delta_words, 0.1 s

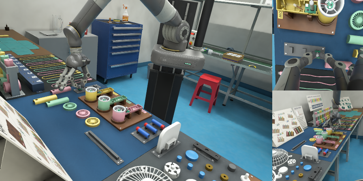R -258 463 996, 13 98 -11, -66 0 -75, 7, tips 0 -17 176, 30 124 157, 0 13 179, -30 121 160. Base. Camera 502, 5 42 91, 99 -12 0

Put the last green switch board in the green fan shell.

R up 3 close 7t500513494i500493506m500479489r500495504 B500500500
